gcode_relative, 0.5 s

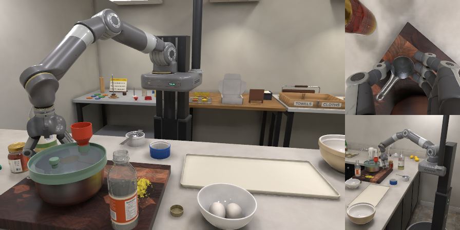R 735 -140 65, -9 -10 -99, -71 71 -1, 55, tips 0 -40 176, 30 36 178, 0 38 178, -30 36 178. Base. Camera 1283 506 445, -90 -33 -28, -35 94 0

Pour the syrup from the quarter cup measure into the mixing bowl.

G91 G1 X0.0 Y0.0 Z0.0 A0.0 B0.0 C0.0 S37.1
M100 (thumb) 0.0 10.4 -1.2
M100 (index) 0.0 -7.3 -0.9
M100 (middle) 0.0 -10.3 -1.3
M100 (ring) 0.0 -7.3 -0.9
